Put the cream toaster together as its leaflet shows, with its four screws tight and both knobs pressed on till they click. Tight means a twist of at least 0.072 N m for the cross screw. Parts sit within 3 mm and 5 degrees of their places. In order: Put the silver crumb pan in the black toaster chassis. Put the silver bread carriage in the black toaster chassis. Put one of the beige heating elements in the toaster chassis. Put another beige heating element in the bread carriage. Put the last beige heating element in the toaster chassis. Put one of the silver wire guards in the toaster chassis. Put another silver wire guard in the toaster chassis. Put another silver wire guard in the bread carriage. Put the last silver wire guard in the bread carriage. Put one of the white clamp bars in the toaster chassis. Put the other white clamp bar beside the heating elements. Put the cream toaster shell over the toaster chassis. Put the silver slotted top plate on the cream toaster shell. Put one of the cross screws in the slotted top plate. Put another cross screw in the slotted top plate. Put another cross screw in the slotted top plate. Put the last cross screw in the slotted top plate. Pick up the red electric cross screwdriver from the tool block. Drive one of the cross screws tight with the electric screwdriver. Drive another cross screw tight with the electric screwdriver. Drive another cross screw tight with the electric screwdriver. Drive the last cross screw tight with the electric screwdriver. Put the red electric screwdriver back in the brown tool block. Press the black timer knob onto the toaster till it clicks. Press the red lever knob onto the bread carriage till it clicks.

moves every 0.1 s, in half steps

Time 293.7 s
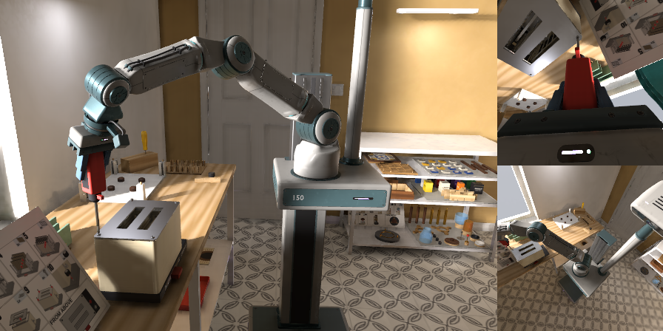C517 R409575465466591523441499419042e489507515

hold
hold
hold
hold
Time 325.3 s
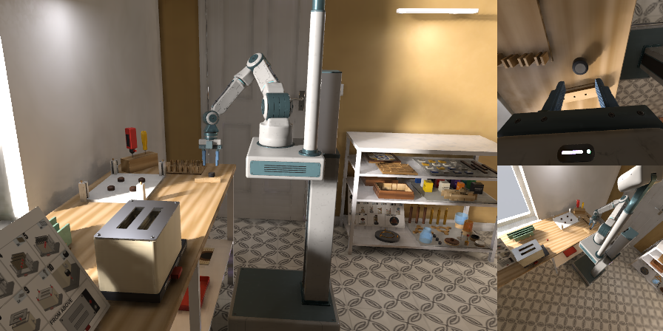C517 R452643714499598480600500494052e511521746

R503560514463500502500e559618552
R504550509476500501500
R501540503487500501500
R500536500
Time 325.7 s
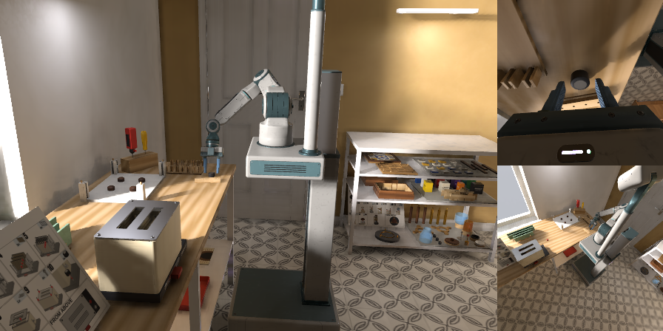C517 R452652715498594465600500494052e519540753

R500522500
R500508500503500499460
R500500500500500500460
R500498500500500500460
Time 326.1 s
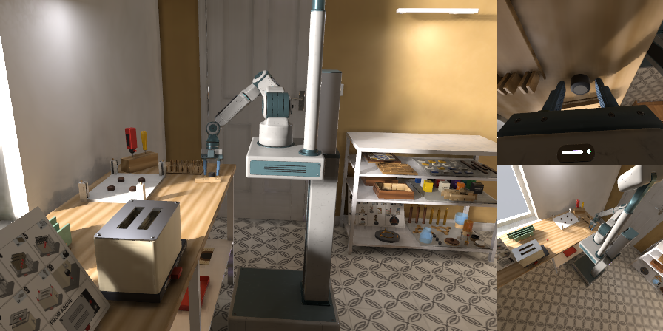C517 R452655715497594465600501494052e518542753

hold
R500500500500500500460
R500500500500500500490
R500500500500500500490
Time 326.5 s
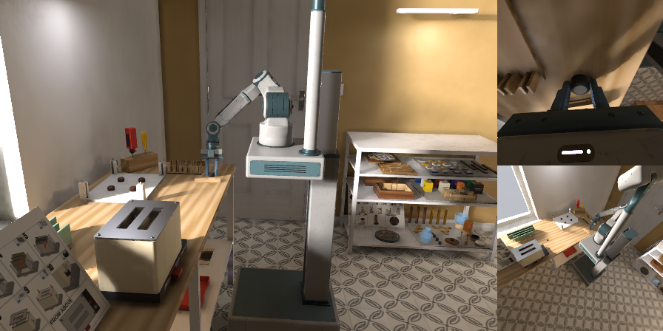C517 R452655716497594465600501494033e518542753

R500500500500500500490
hold
hold
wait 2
R499474497
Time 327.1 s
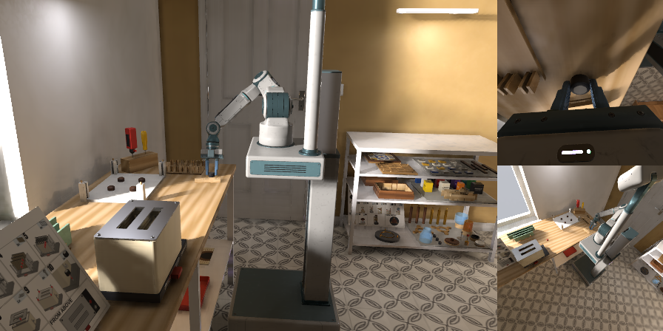C517 R452655715497594465600500494033e518542753

R498446492
R497420467e509440487
R499414435e500432481
R498420406e478432474
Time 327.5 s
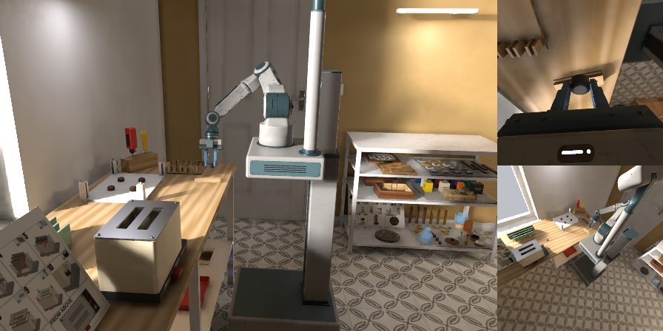C517 R452639707497594465600501494033e519531751

R495438388e459438471
R494466375e437450469
R494488371e415464465
R496498369e399470457
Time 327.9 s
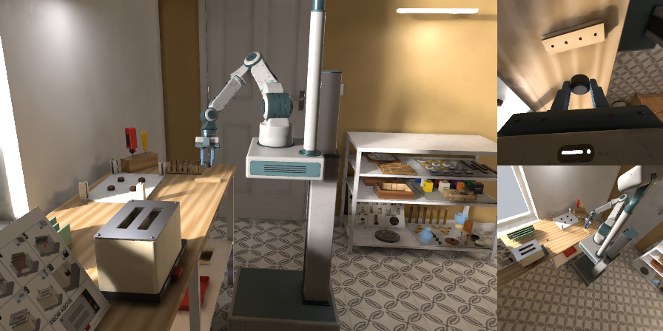C517 R451632682498594465600500494033e507520744

R494500368500500500500e389470444
R494500368e383470430
R494500368e383470416
R496498369e386474404
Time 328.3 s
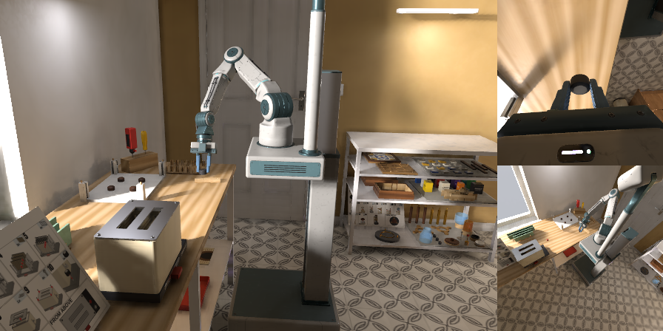C517 R450633655498594465600500494033e483514730

R496500369e392484398
R494500368e402496400
R494500368e412514408
R494500368e420526413
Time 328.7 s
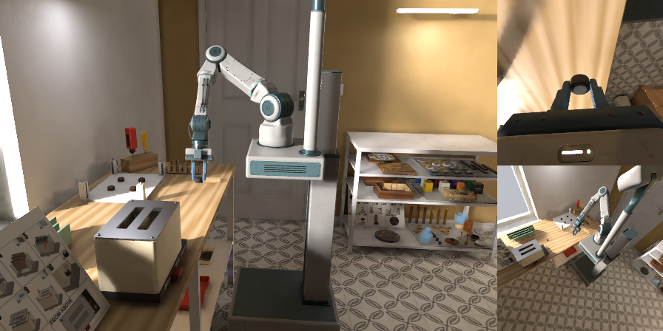C517 R449633628499594465600499495033e462513710

R496498369e425532412
R494498368
R494498368
R494500368
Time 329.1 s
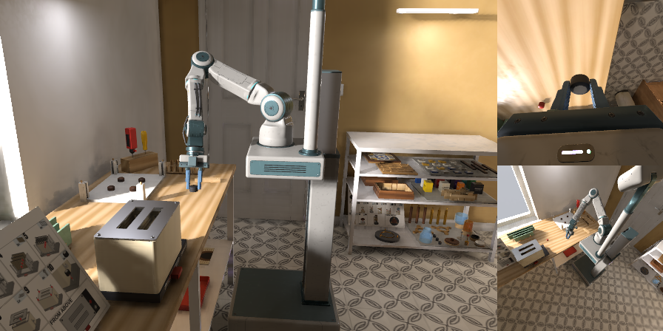C517 R448633601500594466600498494033e448519691

R496500369e457534397
R496500369e464534396
R496498369e472534395
R494498368499500502500e480532390
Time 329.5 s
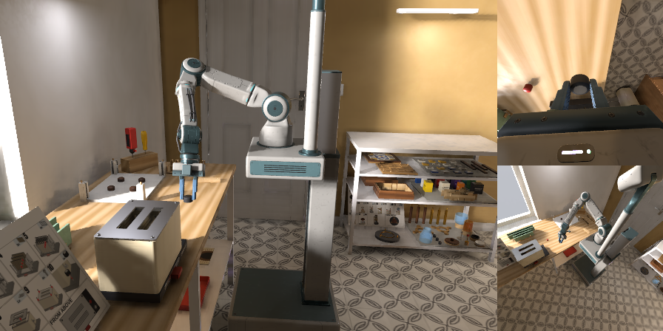C517 R447633574500594466600498494033e440526669

R494498368e487534390
R496498369e494534394
R496500376e500536400
R495504400e502534418
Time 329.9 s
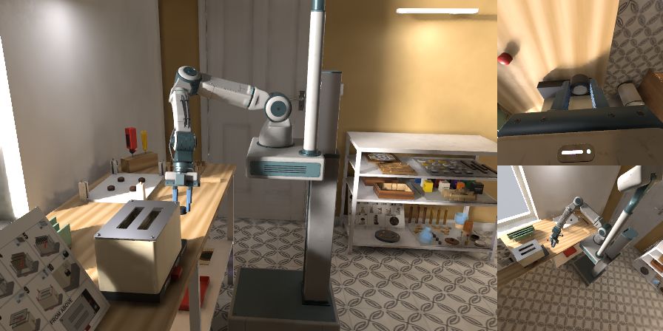C517 R446633548500594466600498495033e438533647

R496508429
R498506463
hold
R498498499
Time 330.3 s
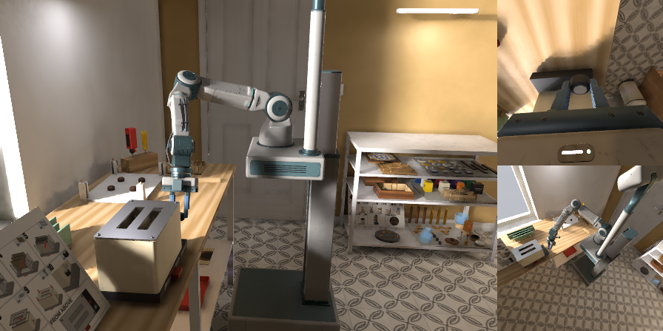C517 R446634541499594466600499494033e439537638

hold
R501500498
R500504486
R499510468
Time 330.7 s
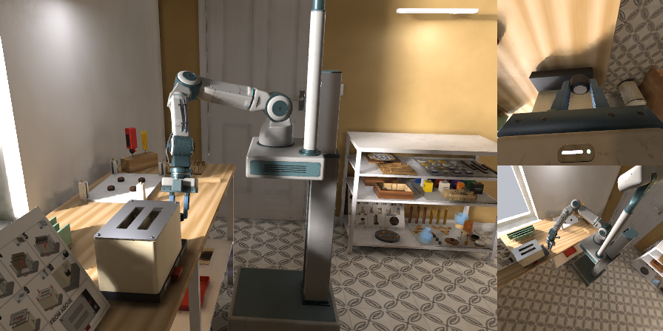C517 R446634540499594465600499494033e439537638

R499516450
R500518441
R499516445e509532456
R498512458
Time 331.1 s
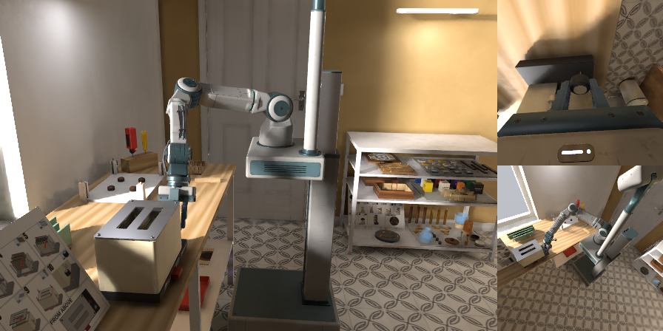C517 R446638529499594466600499495033e441543628

R498506477
hold
hold
hold
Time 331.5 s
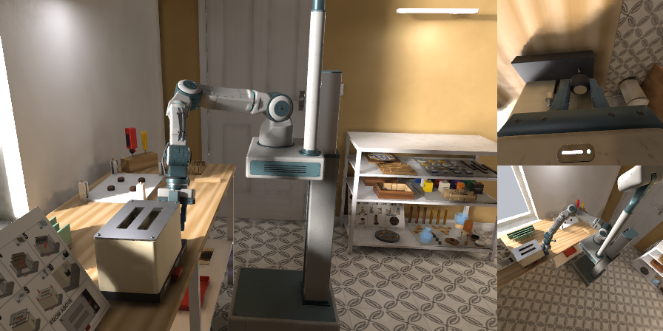C517 R445639526499594465600499494033e441544626

R500518500
R500534500
R500540500
R500530500
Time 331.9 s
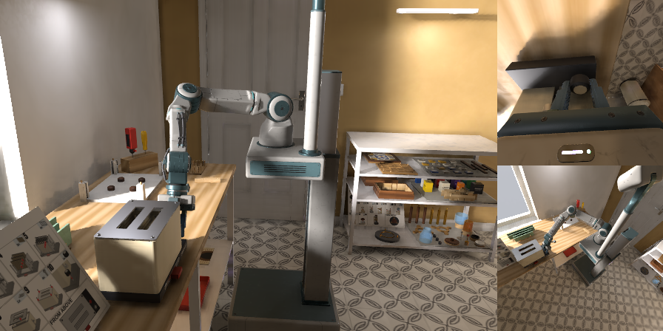C517 R445645526499594466600499494033e441547624

R502516501
hold
hold
hold
hold
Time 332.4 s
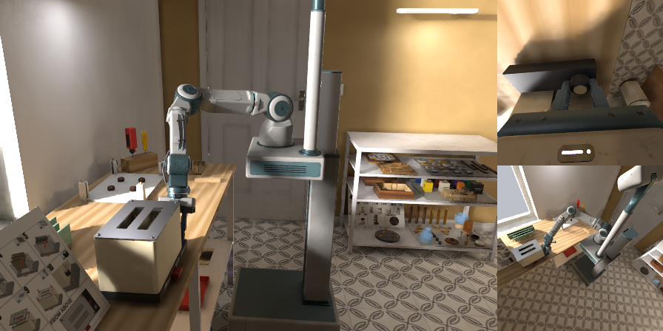C517 R445646527499594466600499494033e441549624

hold
R500506500
R500512500
R500516500
R500514500
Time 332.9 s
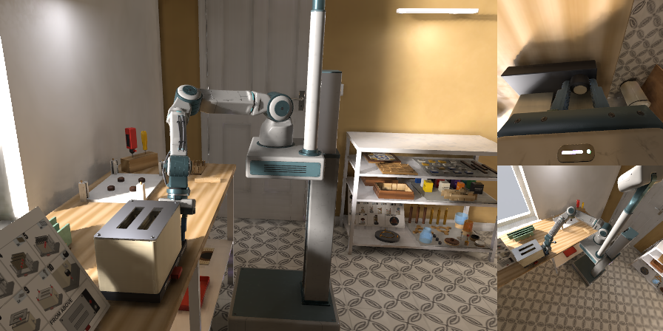C517 R445647527499594465600499494033e441549624

hold
R501514498500502500500
hold
hold
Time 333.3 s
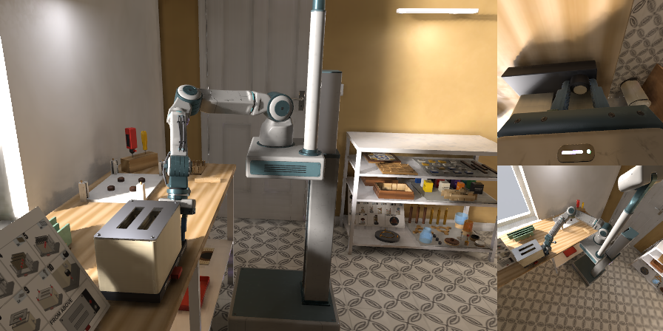C517 R445647527499594465600499494033e441549624

R501506498e498510503
R500498500e498504503
hold
hold
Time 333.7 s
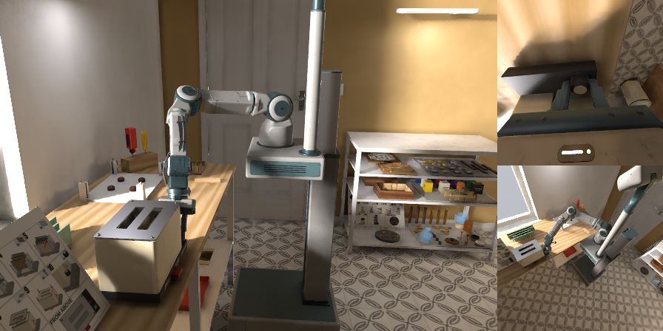C517 R445647527499594465600499494033e441550624

R501496498
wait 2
R501500498
R501502498500500500514
R501502498500500500512
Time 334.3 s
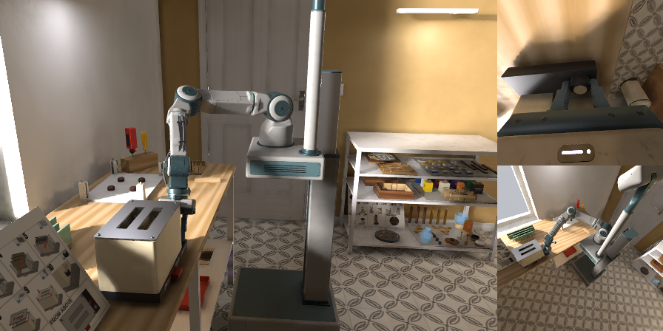C517 R445647527499594465600498494046e441550624

R500502500
hold
hold
hold
R500478514
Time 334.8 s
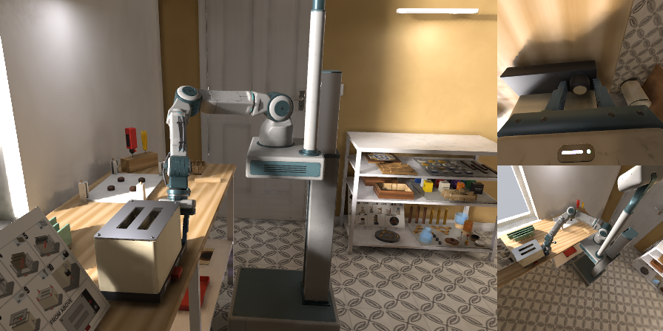C517 R445648526499594465600498494045e441550624

R502452527
R502416527e495440537
R498394518500500500497e500436538
R488378511e502434537
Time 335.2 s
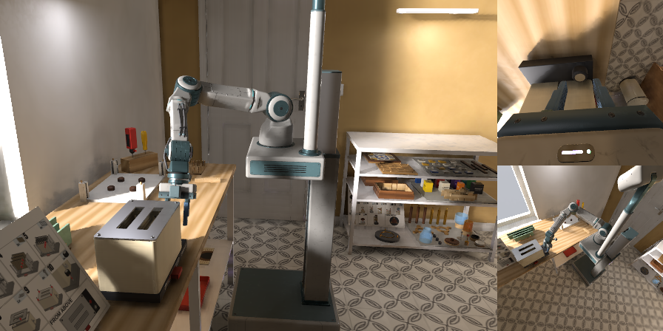C517 R445633531499594465600499493045e440539631

R474384514503498499500e504444535
R437436531514500500500e498482522
R403498548525500497500
R387542554531500496500
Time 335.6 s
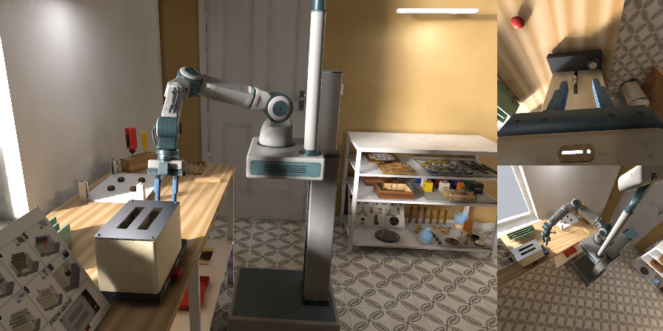C517 R434619537499596473600499494042e440534636

R386554556528500497500
R390558553526500500500e495556478
R394558551526500500500e499560471
R414548542522500500500e503550469
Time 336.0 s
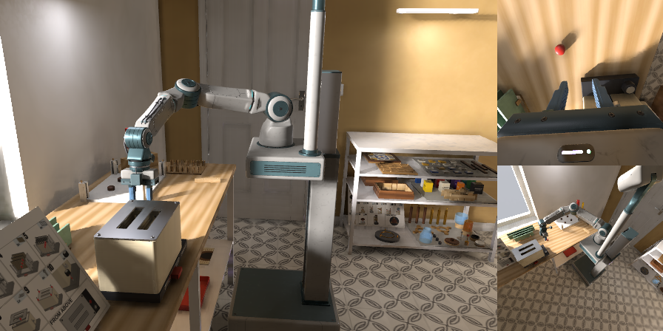C517 R411631548501600492600498494042e439545631

R437534531516500501500e504540474
R465518518e502522485
hold
hold
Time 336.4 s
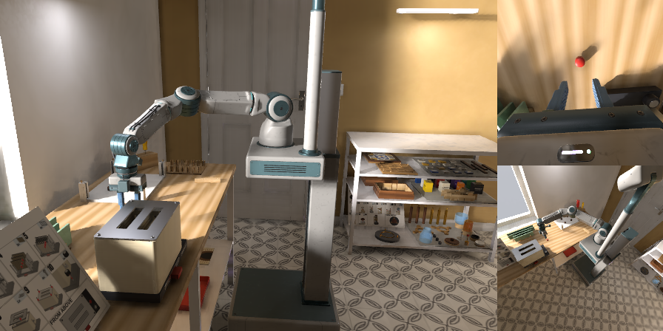C517 R403635552502600499600498494042e440550628

hold
R500516507489500502500
R501536513477500502500
R502556523463500502500
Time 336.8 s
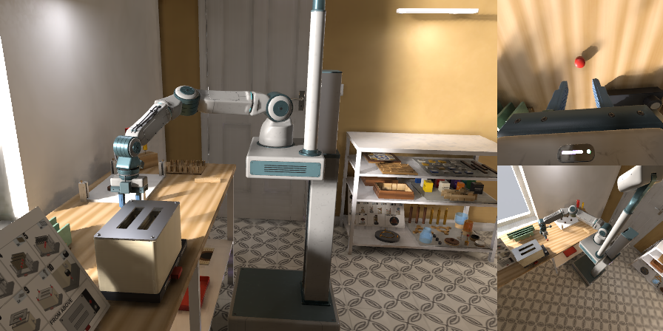C517 R403639553500600492600499494042e438551633

R503564521456500503500
R504558519461500501500e481544592
R504548512474500500500
R501542506486500500500
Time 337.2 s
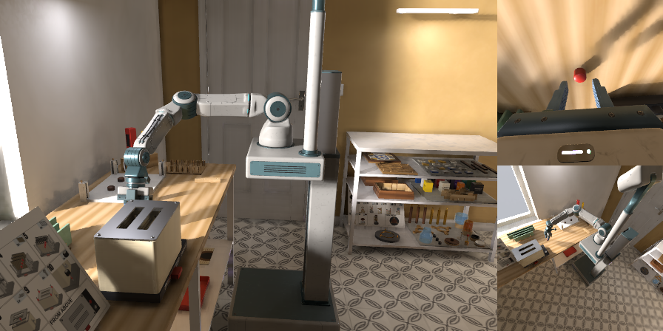C517 R403649557499595469600499494042e434558650

R499536502
R499522502
R500508500500500500460
R500500500500500500460
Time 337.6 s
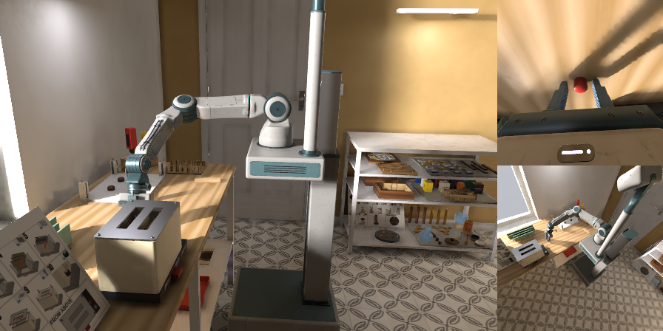C517 R403655557499594465600499494030e434562651

R502500501500500500470
hold
hold
hold
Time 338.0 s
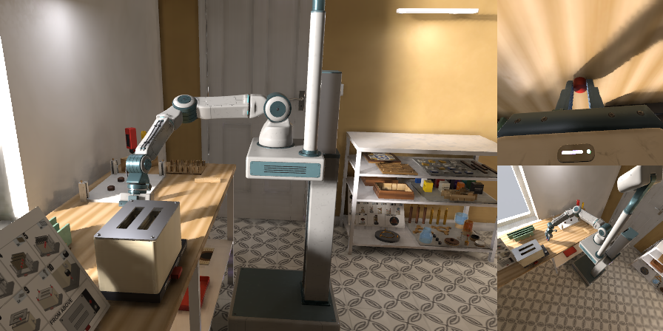C517 R404655557499594465600499494022e434561651

R504476498
R513452491
R532428475e501452498
R555422462
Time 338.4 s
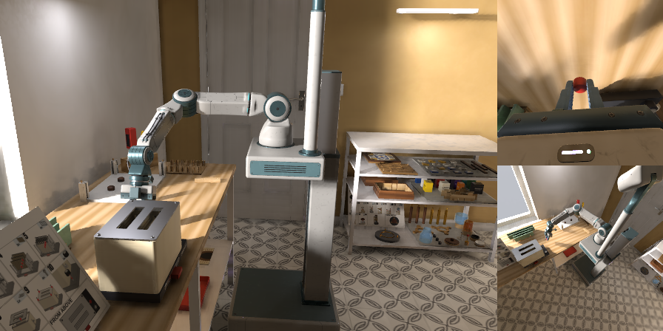C517 R408645554499594465600499494022e434556651

R572420451
R579424446
R584428442e515444462
R582434438e517452454
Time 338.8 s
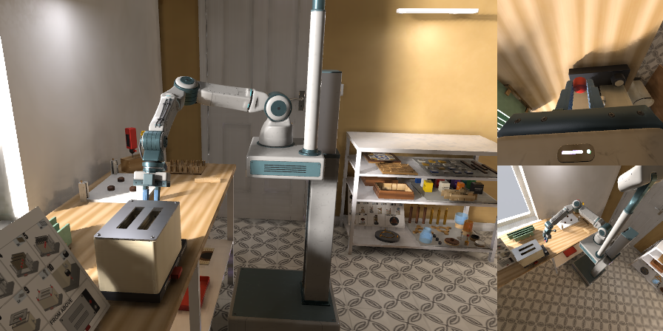C517 R424630543499594465600499494022e436542645

R568450430e518470445
R549464422e519486434
R527486427e516506437
R512496441e513516446
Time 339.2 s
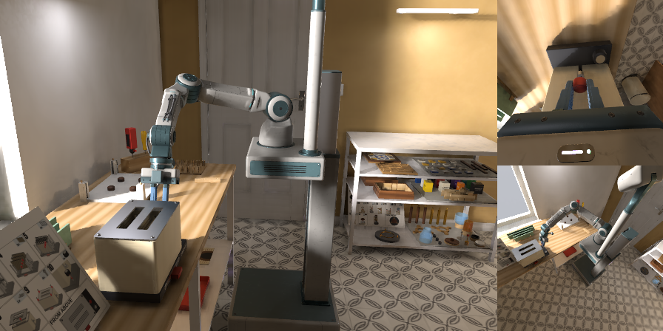C517 R433624528499594466600499494022e440539633

R501500465
hold
R500500500
hold
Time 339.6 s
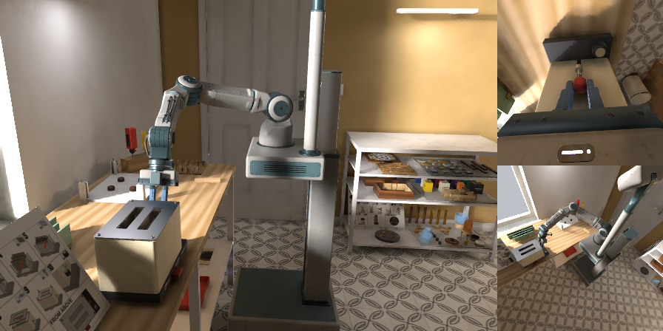C517 R433624525499594465600499494022e441541629

R500502500
R499514502
R499528502
R499532502
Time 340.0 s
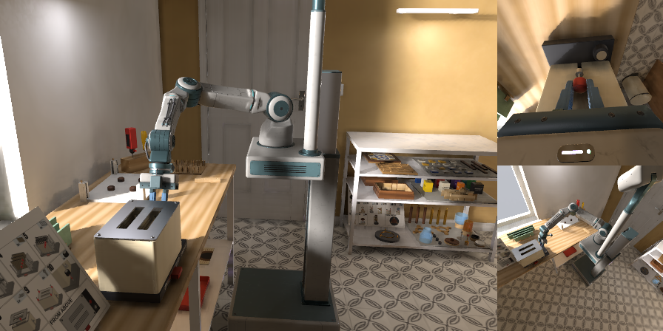C517 R433626525499594465600499494022e441542628

R500526500
hold
R500504500
hold
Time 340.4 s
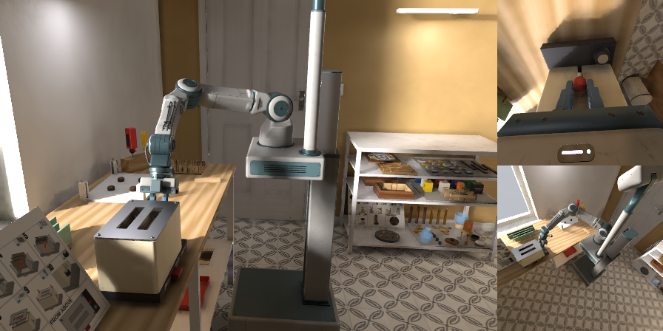C517 R433630525499594465600499494022e441543628

hold
R500504500
R500508500
R500516500
R500518500
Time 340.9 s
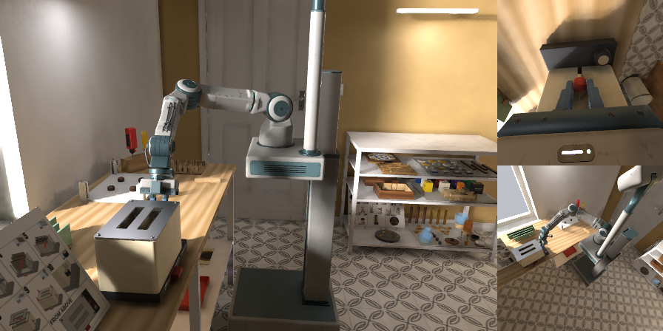C517 R433631525499594465600499494022e440544628

R500514500
hold
hold
R501502498
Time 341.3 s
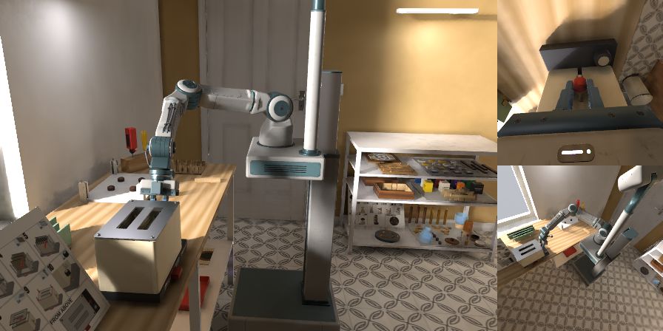C517 R433632525499594465600499494022e440544628

R501492498
R501490498
hold
hold
